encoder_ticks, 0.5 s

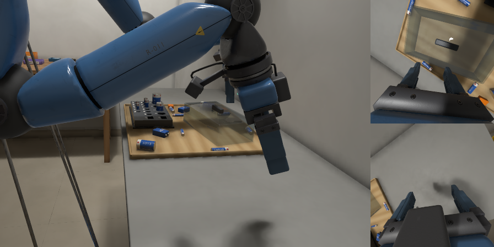R joints 1 -5 125 0 -96 18, 472 -221 938, 42 -1 -91, -29 -95 -12, 94. L joints 12 33 66 17 -101 8, 619 266 893, 1 -30 -95, -29 91 -29, 59. Torso joints 713. Base. Camera 224 -622 1121, 23 92 -32, 97 -22 7
2055,1993,3473,2044,957,2248,94,2188,2424,2798,2246,894,2138,59,713,0,0,2048

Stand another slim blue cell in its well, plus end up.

2053,1993,3474,2043,957,2249,94,2072,2515,2541,2051,1087,2013,59,713,0,0,2048
